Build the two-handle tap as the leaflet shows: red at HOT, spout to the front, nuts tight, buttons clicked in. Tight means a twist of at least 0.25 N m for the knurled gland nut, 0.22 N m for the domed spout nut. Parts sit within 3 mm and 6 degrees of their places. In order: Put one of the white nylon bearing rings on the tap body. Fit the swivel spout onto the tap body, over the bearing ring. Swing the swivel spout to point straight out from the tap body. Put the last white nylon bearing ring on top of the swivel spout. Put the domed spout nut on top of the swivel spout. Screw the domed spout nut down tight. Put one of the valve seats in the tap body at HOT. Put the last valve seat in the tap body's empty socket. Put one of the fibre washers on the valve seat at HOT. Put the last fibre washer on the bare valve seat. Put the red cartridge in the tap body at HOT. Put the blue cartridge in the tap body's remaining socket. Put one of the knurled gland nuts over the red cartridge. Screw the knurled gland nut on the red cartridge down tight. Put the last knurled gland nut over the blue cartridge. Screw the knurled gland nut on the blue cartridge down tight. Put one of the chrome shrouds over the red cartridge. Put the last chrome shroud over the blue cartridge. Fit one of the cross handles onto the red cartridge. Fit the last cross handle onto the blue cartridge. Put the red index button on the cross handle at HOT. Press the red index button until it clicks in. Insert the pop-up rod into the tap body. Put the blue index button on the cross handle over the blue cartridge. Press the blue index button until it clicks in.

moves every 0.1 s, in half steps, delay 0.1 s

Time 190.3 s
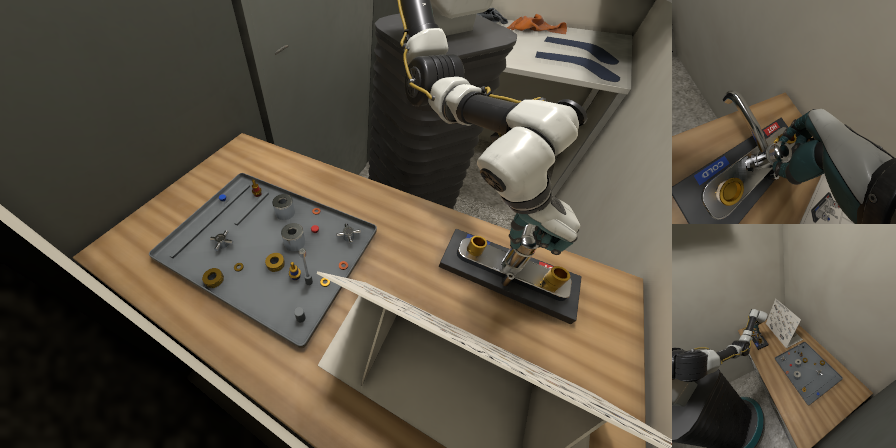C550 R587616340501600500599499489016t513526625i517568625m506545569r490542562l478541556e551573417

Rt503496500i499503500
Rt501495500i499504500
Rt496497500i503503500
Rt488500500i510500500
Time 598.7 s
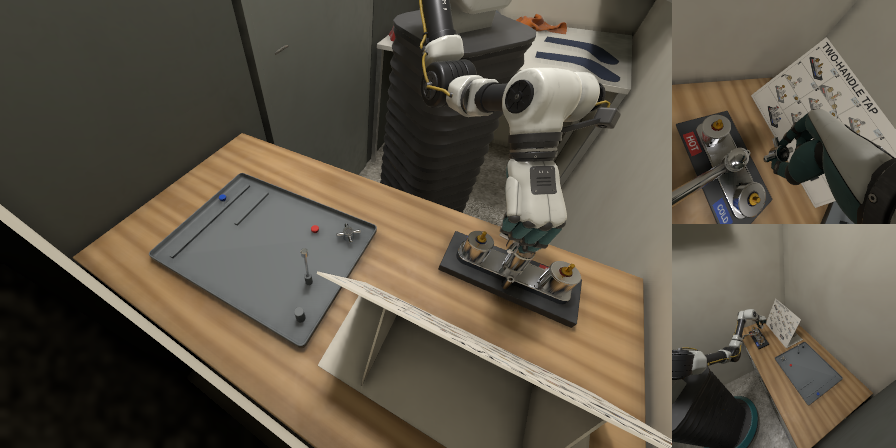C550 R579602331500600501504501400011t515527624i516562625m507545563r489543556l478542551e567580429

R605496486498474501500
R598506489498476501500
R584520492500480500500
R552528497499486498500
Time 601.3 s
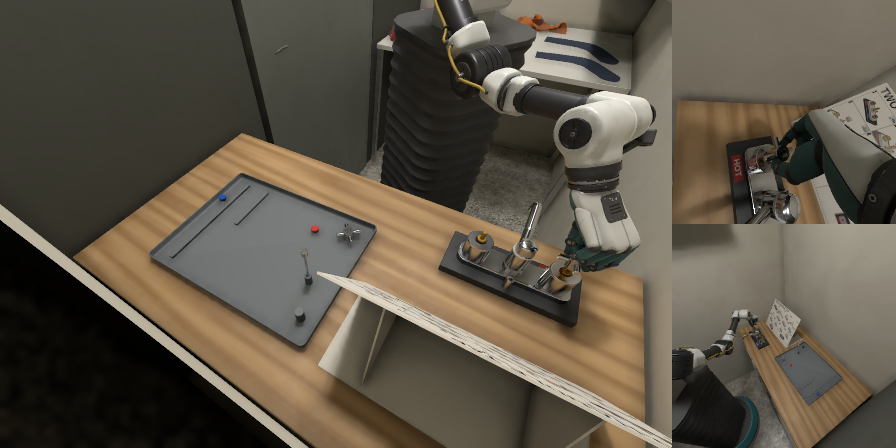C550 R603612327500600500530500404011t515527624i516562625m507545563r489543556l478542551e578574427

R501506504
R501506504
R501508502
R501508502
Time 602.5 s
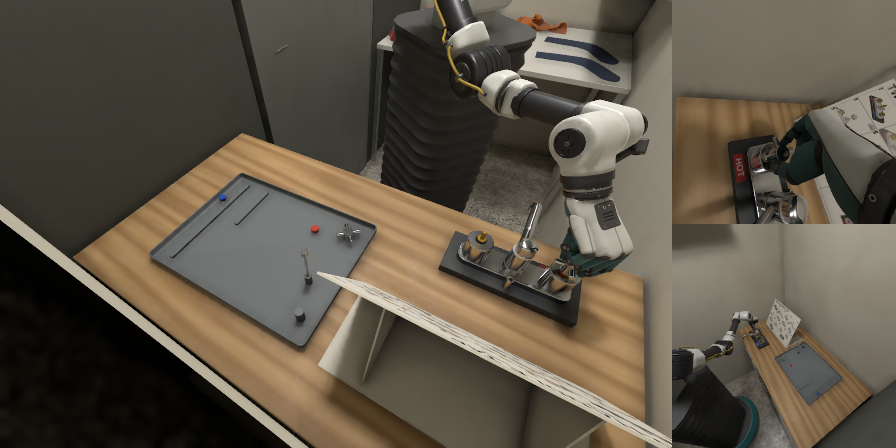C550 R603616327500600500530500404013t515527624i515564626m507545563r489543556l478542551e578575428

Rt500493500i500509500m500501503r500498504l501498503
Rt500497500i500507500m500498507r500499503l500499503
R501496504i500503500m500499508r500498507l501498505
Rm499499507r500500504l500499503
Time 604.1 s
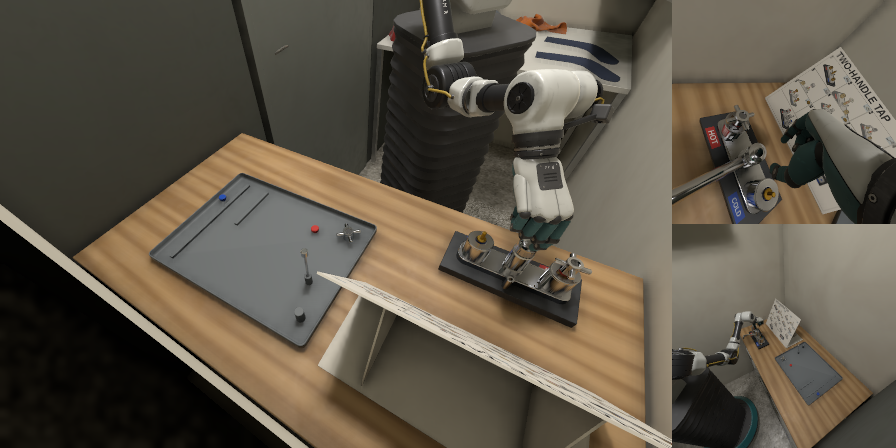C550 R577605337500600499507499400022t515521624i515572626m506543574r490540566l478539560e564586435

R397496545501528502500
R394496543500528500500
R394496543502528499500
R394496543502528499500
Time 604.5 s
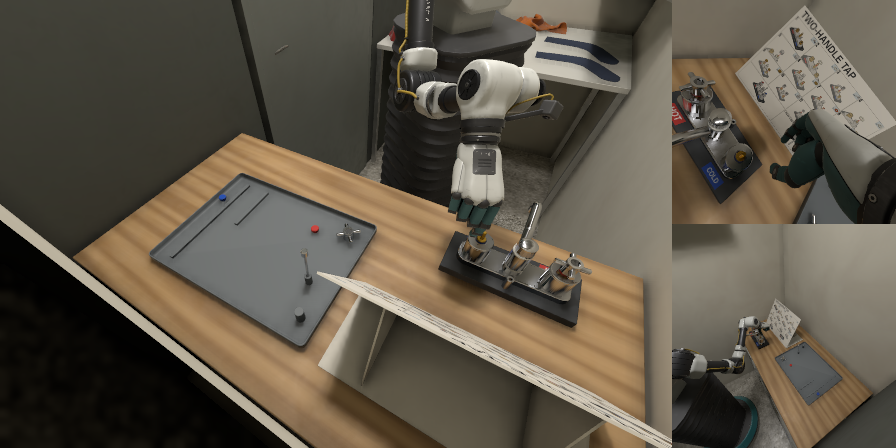C550 R553604347500600499485499401022t515521624i515572626m506543574r490540566l478539560e541592443

R396496543500528500500
R394496543501528502500
R395496545501528502500
R397498545500528500500
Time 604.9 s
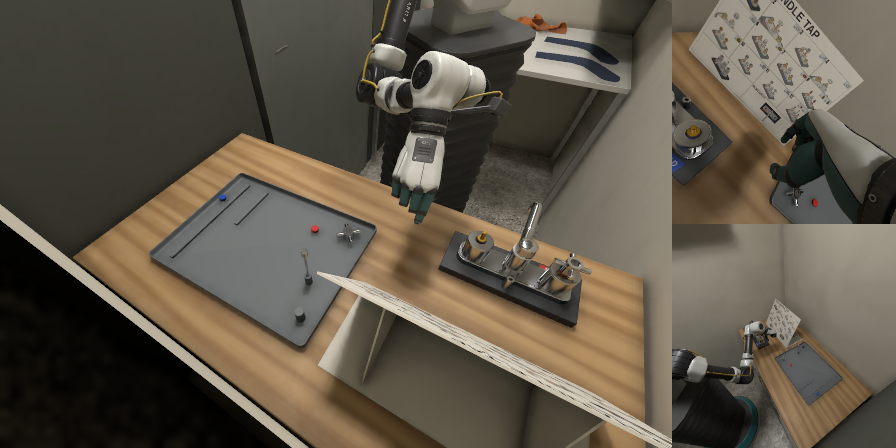C550 R534604354500600500468500405022t515521624i515572626m506543574r490540566l478539560e523590449

R396504543500528500500
R398512542500528500500
R411536537500524500500
R430562529500520500500
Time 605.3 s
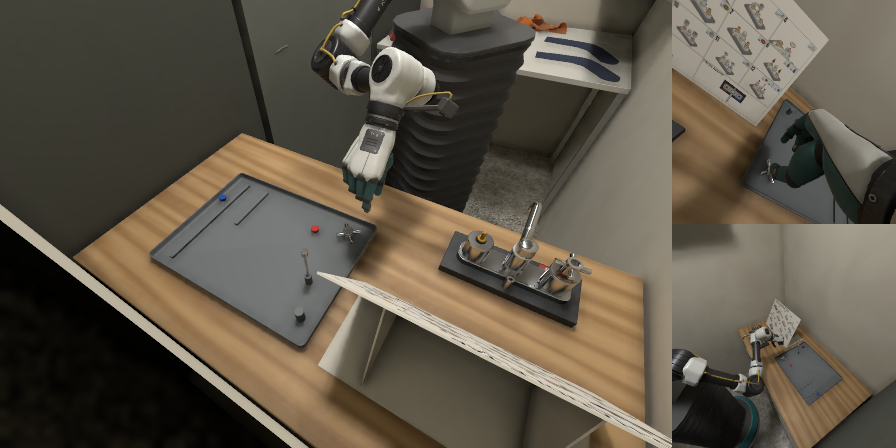C550 R513606363500600500450500414022t515521624i515572626m506543574r490540566l478539560e496576458

R457584517500512500500
R480590509500506500500
R497572503
R500546500
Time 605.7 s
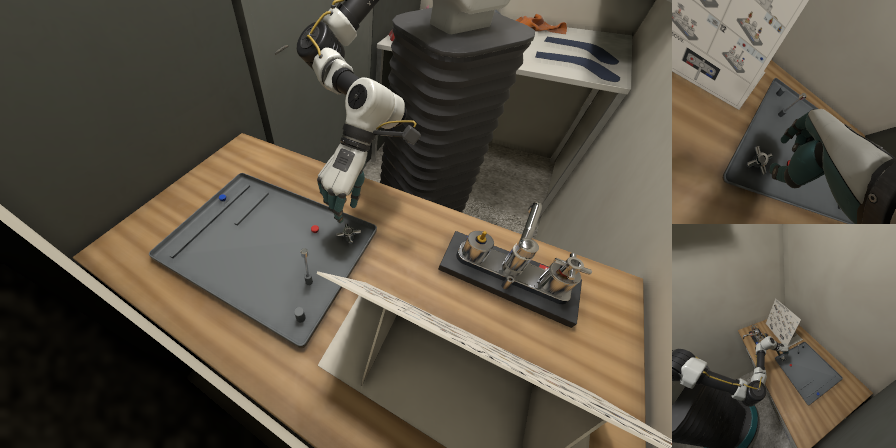C550 R502621367501600500442500419022t515521624i515572626m506543574r490540566l478539560e492575465

R502522499
R503512501
hold
hold
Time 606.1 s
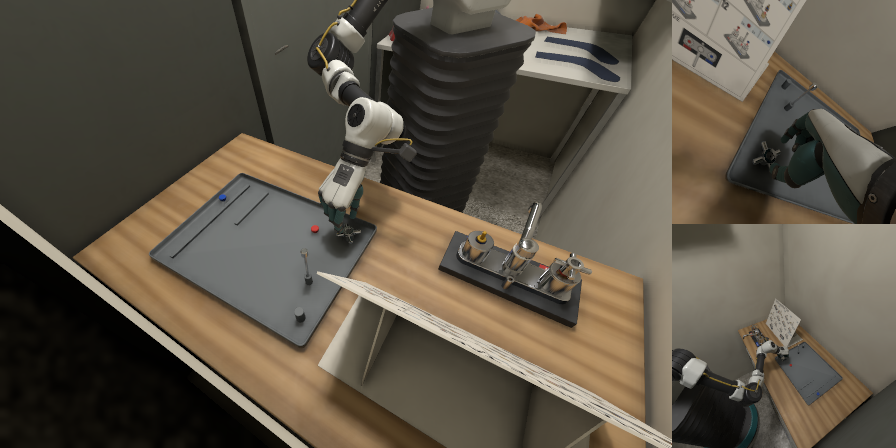C550 R502629367500600500442500419022t515521624i515572626m506543574r490540566l478539560e496580467

hold
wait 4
R502498499
R504498499
hold
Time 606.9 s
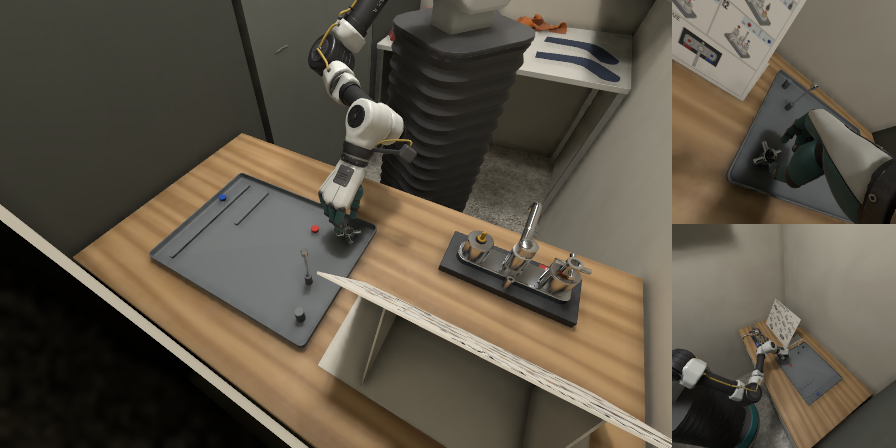C550 R502629367500600500442500419022t515521624i515572626m506543574r490540566l478539560e497580467

R502496499
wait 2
R504514499501496502500
R506530498501492502500
R506538500
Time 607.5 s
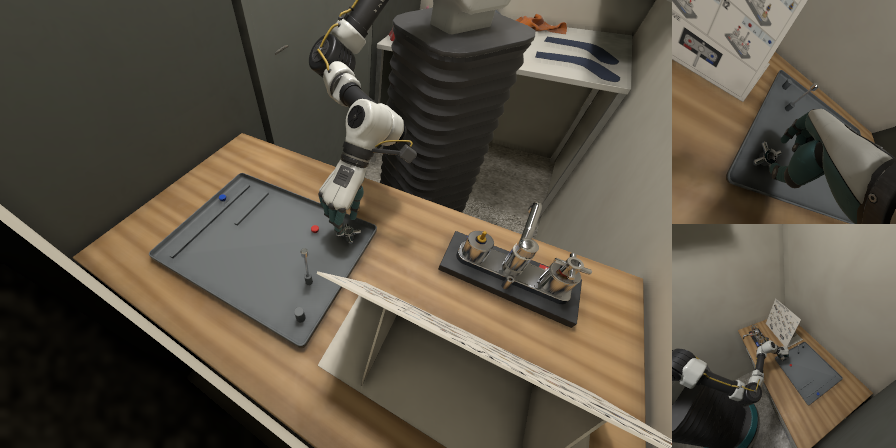C550 R502630367500600500442500418022t515521624i515572626m506543574r490540566l478539560e498581466

R504532501500496500500
R503520501
hold
hold
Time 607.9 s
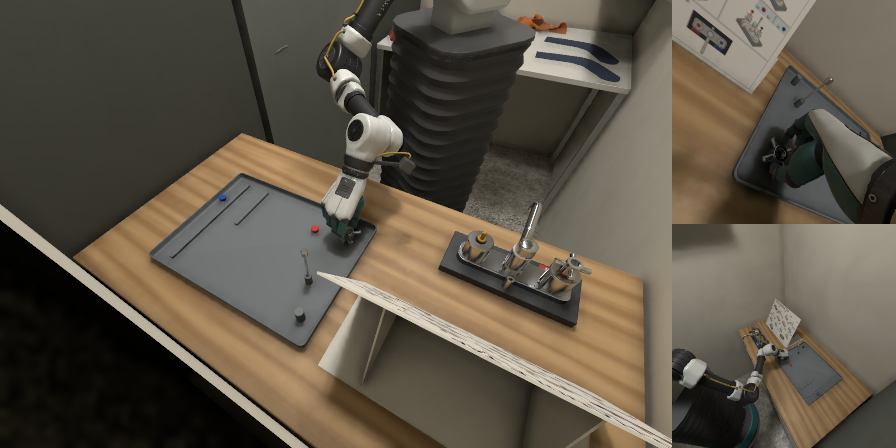C550 R503637366500600500445500416022t515521624i515572626m506543574r490540566l478539560e502585467

hold
Rt500505500i500494500
hold
Rt500505500i500494500
Rt500504500i500494500
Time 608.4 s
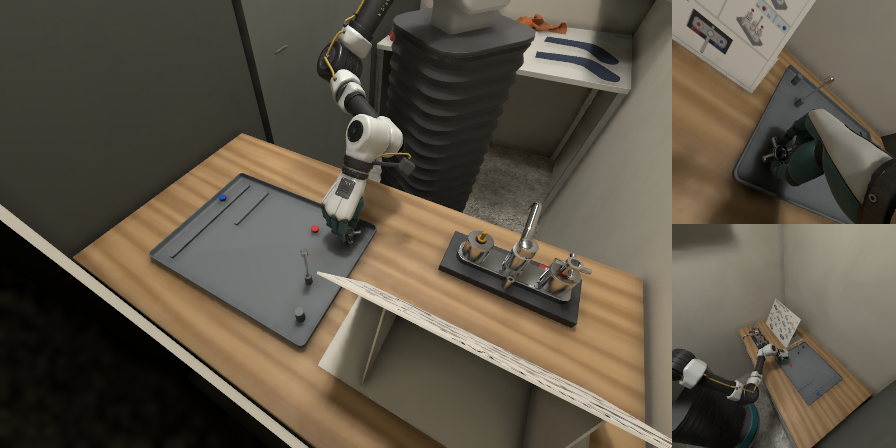C550 R503637366500600500445500416015t515525624i516568626m506543574r490540566l478539560e502585467

Rt500504500i500494500
Rt500499500
Rt500504499i500494498
Rt500509498i501491497m500500498r500500498l501500498
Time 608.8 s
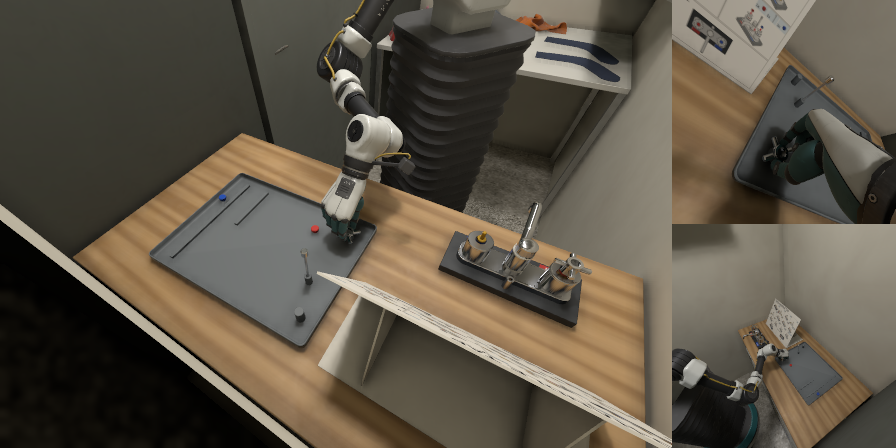C550 R503637366500600500445500416013t515525625i515564626m506543574r490540566l478539560e502585467

Rt501513496i502489496m500500497r500500497
Rt501513497l501500497
Rt501513497i501489497m500500497r500500497
Ri501489497m500500497r500500497l501500498
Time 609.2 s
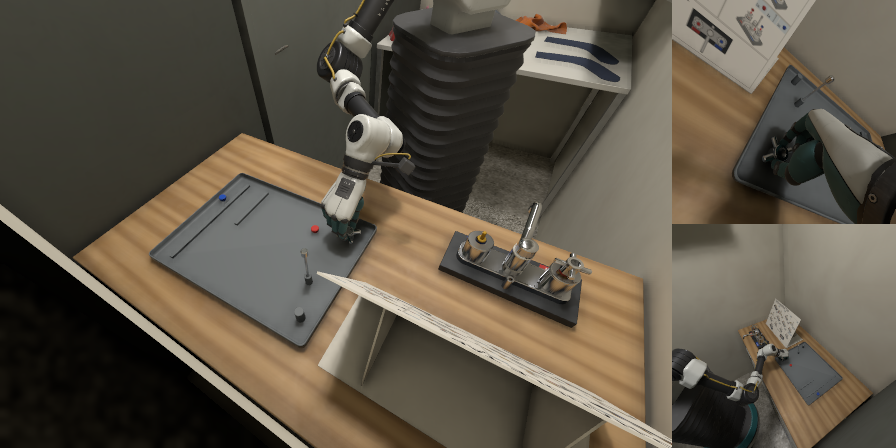C550 R503637366500600500445500416011t515527624i516563625m506543571r490540563l479539557e502585467

R506488500500498500500m500500497l501500498
R514472497500496500500m500500497r500500497l500500498
R537458489500488500500
R569454480500476500500m500500497r500501497l500500498
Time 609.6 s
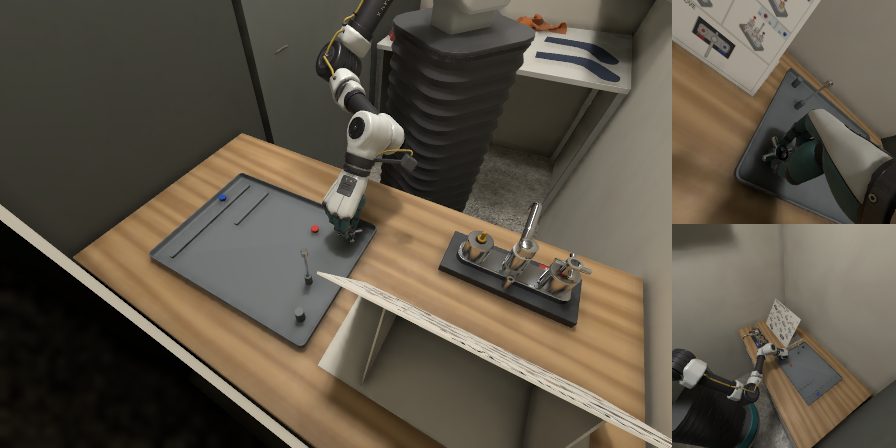C550 R504634366500600500447500415011t515527624i515563626m506544568r490540560l479539554e501584467

R596454473500468500500
R608452471500464500500m500500497r500501498l500501498
R608452471500464500500
R608452469500462500500
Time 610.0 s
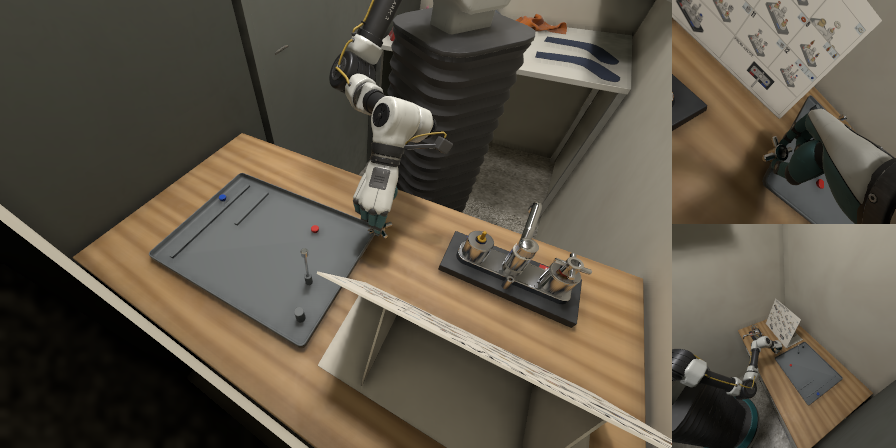C550 R523625361500600500467500406011t515527624i515563626m506544564r490541557l478540552e510589462

R608452469500462500500m500501499r500501499l500501499
R606454469500462500500
R608454471500462500500
R608454471500462500500m500501499r499502499
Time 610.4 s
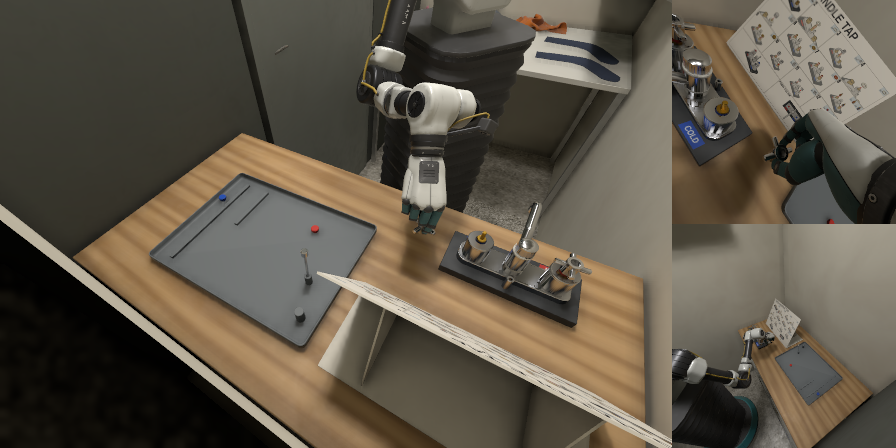C550 R547615353499600500496500400011t515528624i515563626m506544563r490542556l478541551e532594451

R606454471499464498500
R601454473499466498500
R580468480500472500500
R549490489500482500500
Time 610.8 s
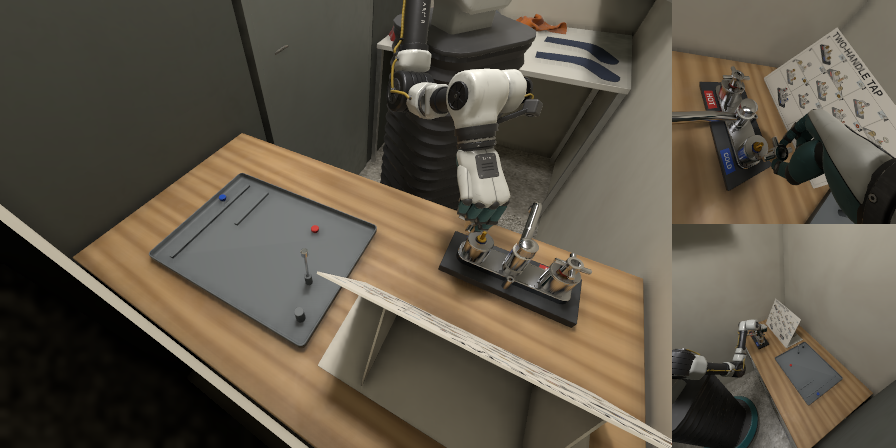C550 R567607347500600500520500402012t515528624i515563626m506545562r489543556l478541551e549592442

R522508497
R509508501499498498500
R503504503
hold
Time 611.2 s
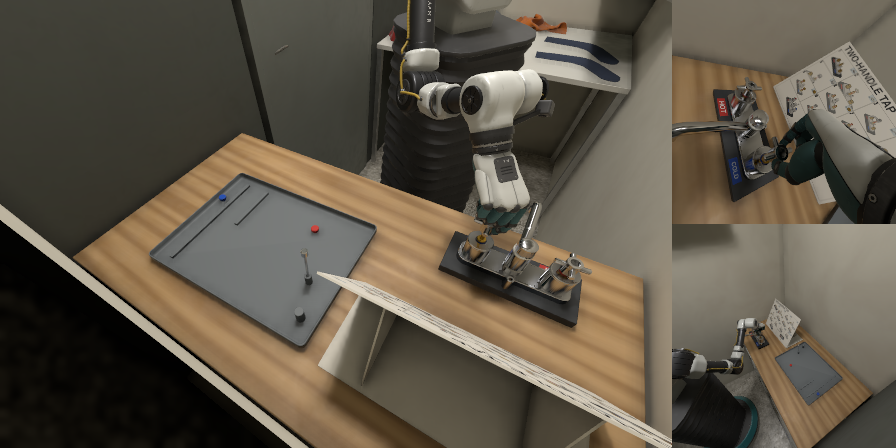C550 R570609347500600500523500403012t515528624i515563626m506545562r489543556l478541551e551592442

R503496501498500501500
hold
hold
hold
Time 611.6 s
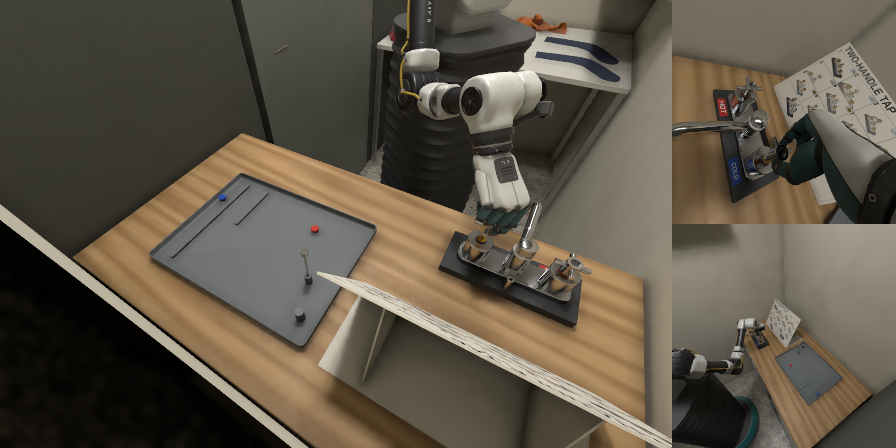C550 R570609347500600500523500403012t515528624i515563626m506545562r489543556l478541551e551592442

hold
hold
hold
R501496504
R500496506
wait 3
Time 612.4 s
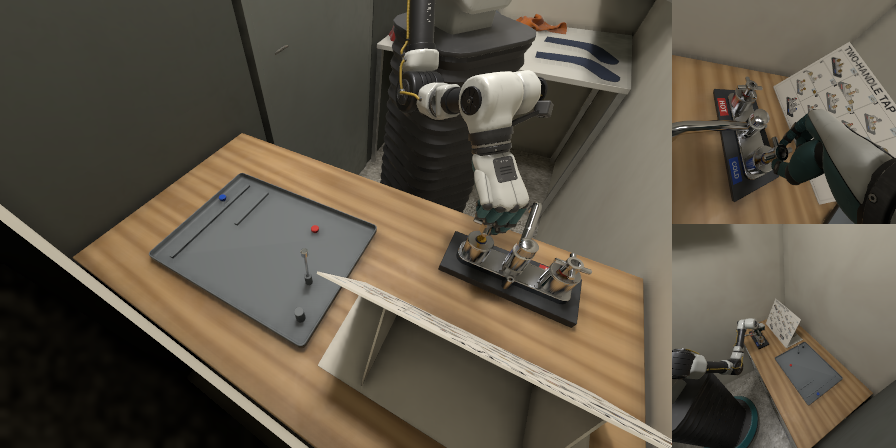C550 R570609347500600500523500403012t515528624i515563626m506545562r489543556l478541551e551592443

R503496501500498500500
R503498501500496500500
R501500504500494500500
R502502506500492500500
R502502506500492500500
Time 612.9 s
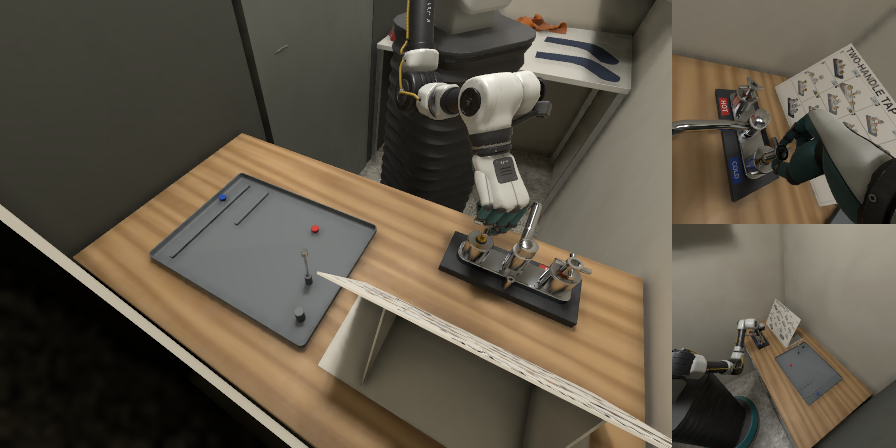C550 R570610347500600500526500404012t515528624i515563626m506545562r489543556l478541551e550592443

R501504504500494500500
R501506504
R501508504
R503508503
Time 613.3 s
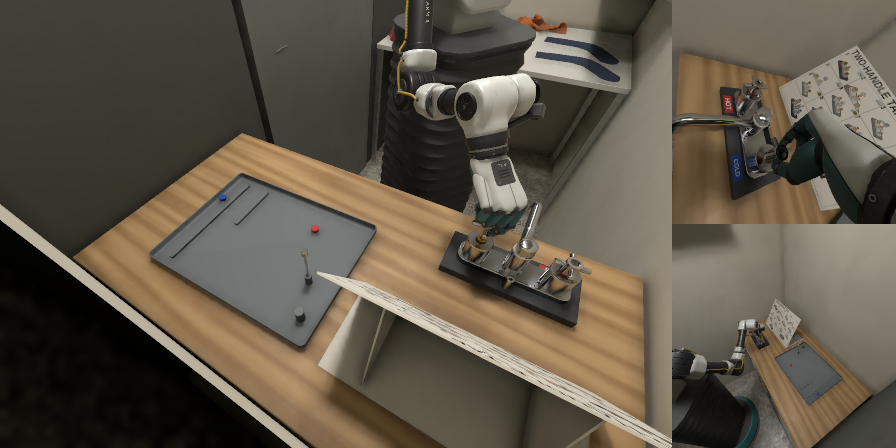C550 R570611347500600500530500404012t515528624i515563626m506545562r489543556l478541551e550593443

R501508502
R501506502
R501506504
R501506504
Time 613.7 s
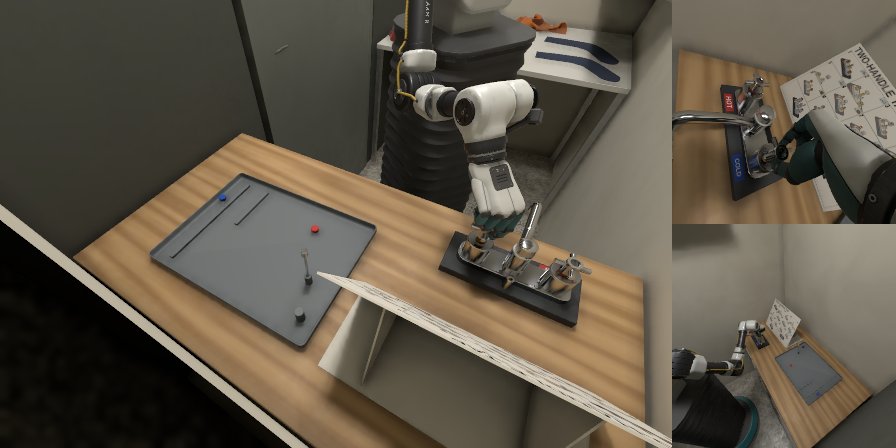C550 R570614347500600500530500404012t515528624i515563626m506545562r489543556l478541551e549593443

R501506504
R501506504
R501504504
hold
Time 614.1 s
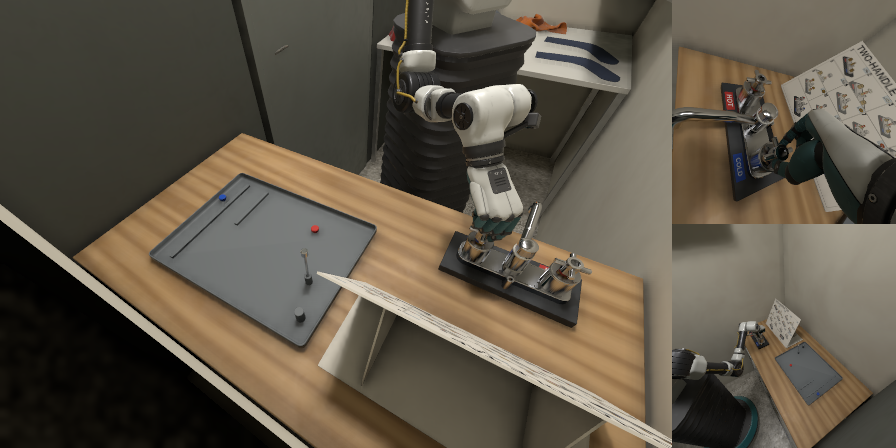C550 R570616347500600500530500404011t515528624i515563626m506545562r489543556l478541551e550593444

hold
Rt501505499i501494498
Rt500499500i500499500
Rt500498500i500502500
Rt500496500i500504500
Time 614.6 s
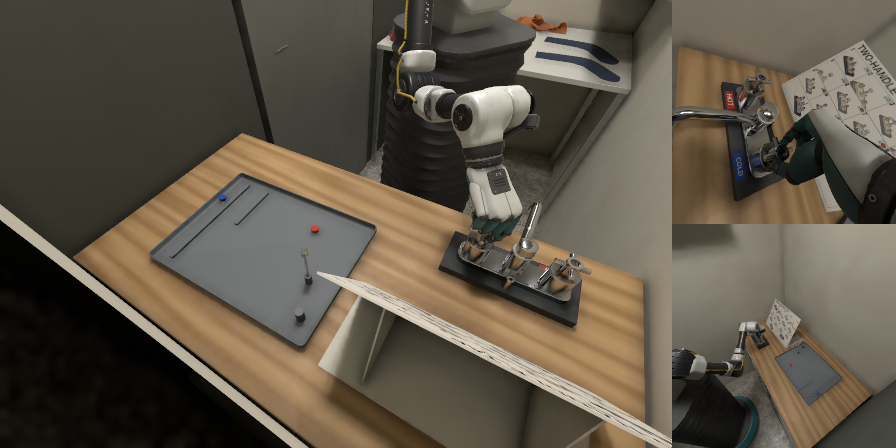C550 R570616347500600500530500404013t515527624i515565626m506545562r489543556l478541551e550594444

Rt500494500i500507500m500500502r500499502l500500502
Rt500496500m500497504r501496504l501498503
Rt500499500i500503500m500498508r500499505l501498505
Rm500498508r500499503l500499502
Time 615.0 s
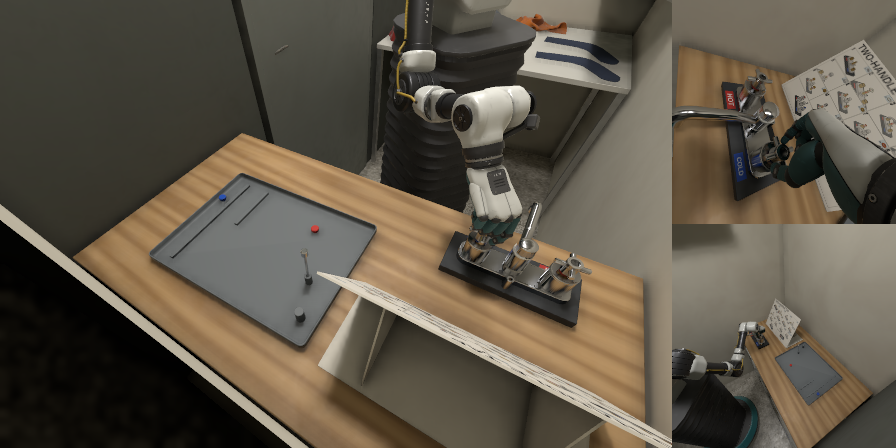C550 R570616348500600500530500404020t514522624i515571626m506543565r490541559l478540553e550594444

Rm500500506r500501504l500500502
Rm500501504r500501504l501500502
R501484502m500501502r500501503l501500502
R501466502m500501502r500500502
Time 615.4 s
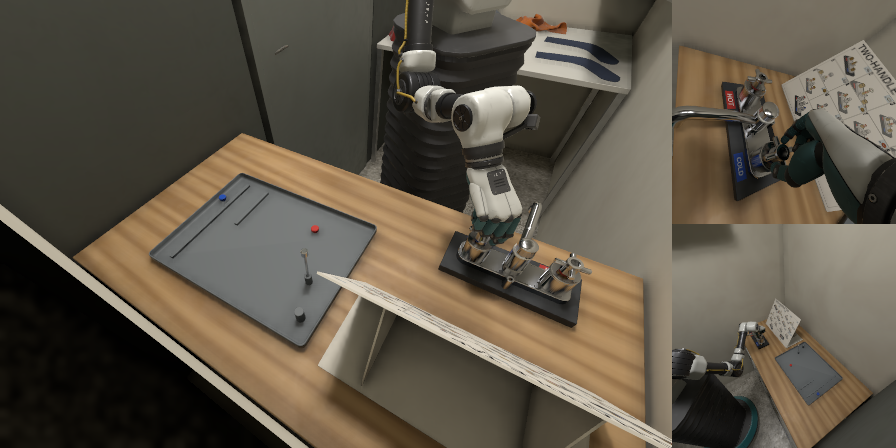C550 R570616348500600500530500404019t515523624i515571626m506543573r490542564l478539557e550594444

R487450505500494500500l500500502
R462446513500488500500r500499501
R433460521500480500500r500499501
R408486528500474500500
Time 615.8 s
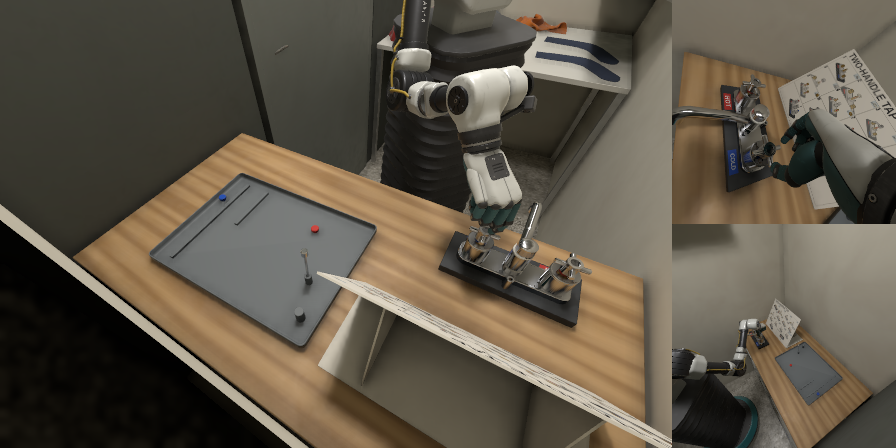C550 R563607349500600500537500407020t515523624i515571626m506544574r490541565l478539559e539591443

R395504533500470500500
R393512533500468500500
R396514534500468500500
R396514534502468499500
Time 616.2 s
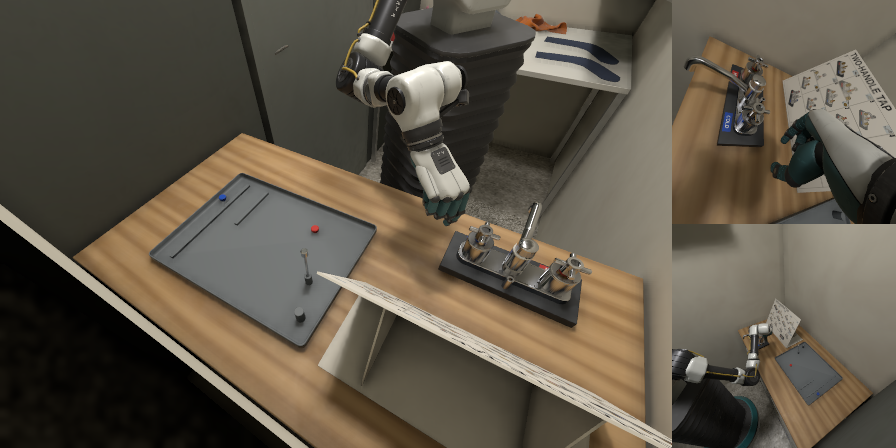C550 R544609355499600500554500416020t515523624i515571626m506544574r490540566l478539559e514585447

R396512534502468499500
R395512533500468500500
R394514531500468500500
R394514531501468497500
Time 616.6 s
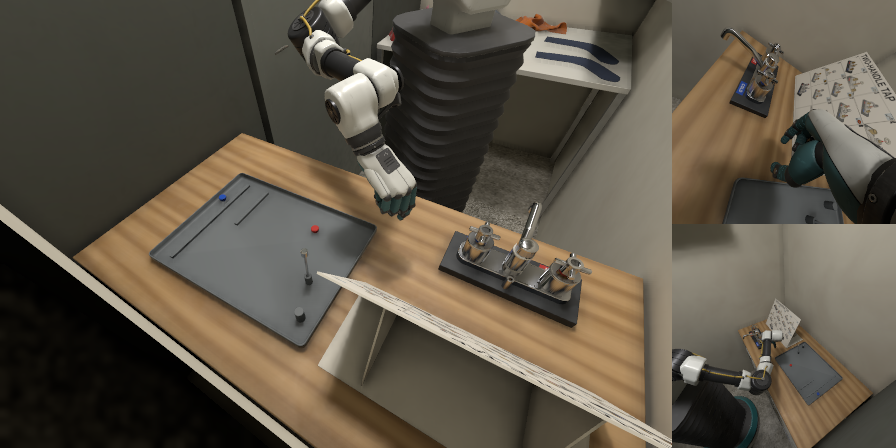C550 R519613362499600500573501432020t515523624i515571626m506544574r490540566l478539559e484556455

R396512530501470497500
R396510530500468500500
R397514532500468500500
R399518531500468500500
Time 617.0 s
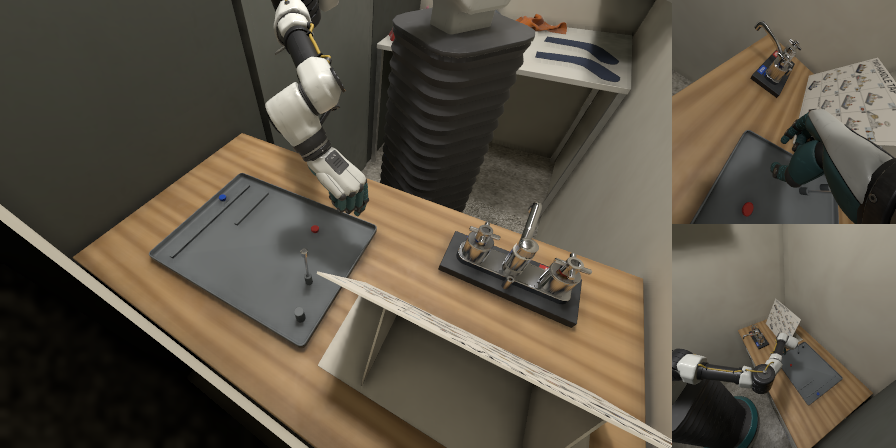C550 R497616368499600500586501450020t515523624i515571626m506544574r490540566l478539559e479544454

R411534529500472500500
R434558523500478500500
R465566516502486499500
R491552510
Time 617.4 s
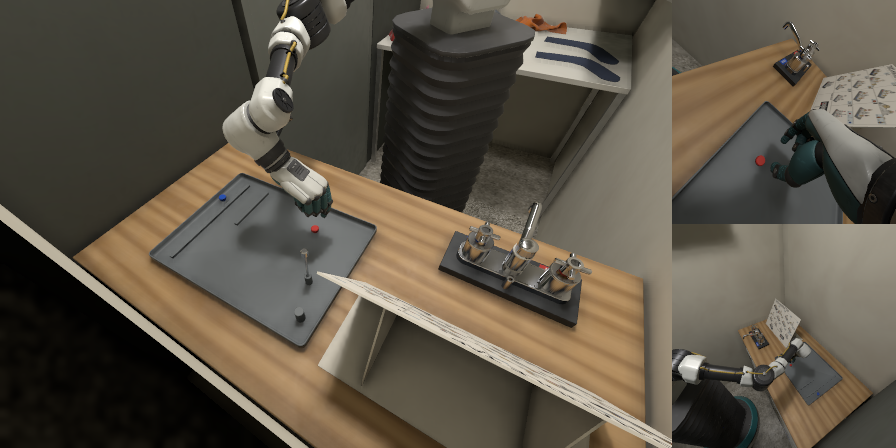C550 R482626372501600499593499463020t515523624i515571626m506544574r490540566l478539559e486556449

R502530506
R505516502
R505506502
hold
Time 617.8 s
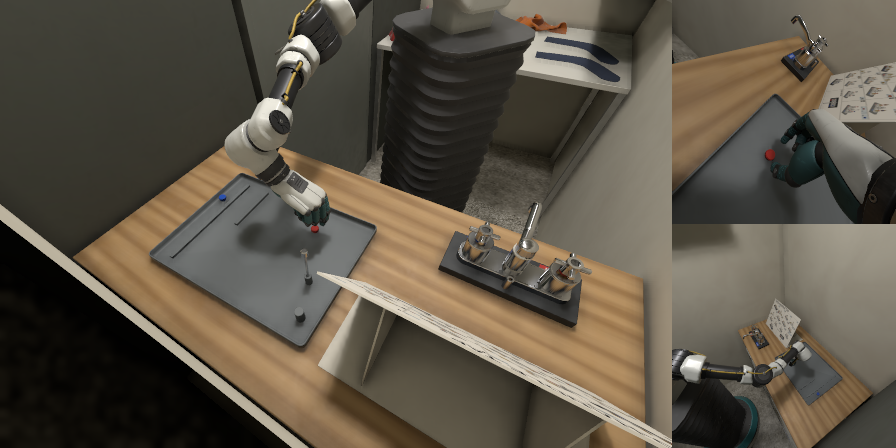C550 R482631372500600500593500464020t515523624i515571626m506544574r490540566l478539559e489559447

hold
hold
R503496503
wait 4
R503494503
hold
hold
hold
R506512504
R508528504
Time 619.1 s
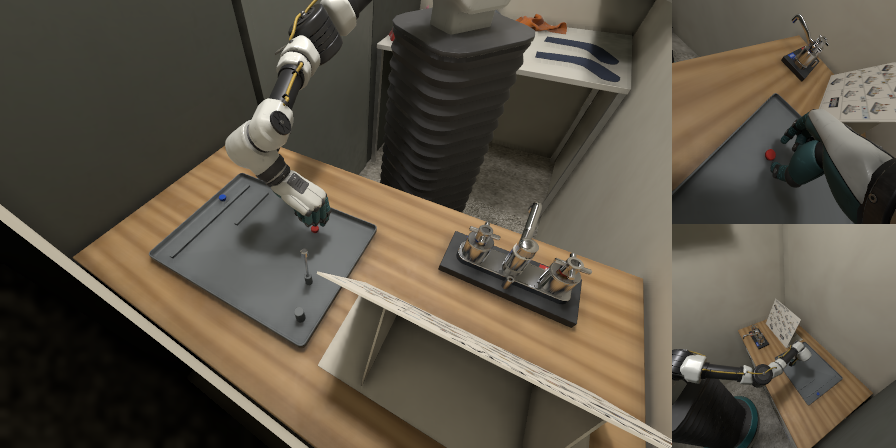C550 R482632372500600500593500464020t515523624i515571626m506544574r490540566l478539559e489559447

R510536503
R505530502499500503500
R506518504
hold
